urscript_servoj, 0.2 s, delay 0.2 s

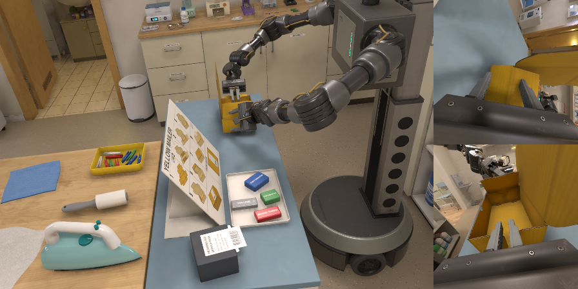R joints 67 39 -94 77 -14 45 -127, 576 -104 58, -1 97 -25, 100 2 2, 14. L joints 81 43 -113 109 -1 -23 -29, 598 110 74, 59 -63 -50, 1 -61 79, 60. Torso joints 706. Base. Camera 601 1461 882, 5 -83 -56, -99 2 -11
servoj([1.1716, 0.6749, -1.6483, 1.3498, -0.2425, 0.7843, -2.2145]) # right
rq_move(223) # right
servoj([1.4168, 0.7460, -1.9638, 1.9106, -0.0234, -0.3949, -0.5058]) # left
rq_move(117) # left
set_torso([0.706])
set_base([0.000, 0.000, 0.0000])

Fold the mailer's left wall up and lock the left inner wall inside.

servoj([1.1616, 0.6646, -1.6588, 1.3263, -0.2447, 0.7898, -2.2224]) # right
rq_move(217) # right
servoj([1.6331, 0.4371, -2.0189, 1.8906, -0.6055, -0.6140, -0.1733]) # left
rq_move(115) # left
set_torso([0.707])
set_base([0.000, 0.000, -0.0002])
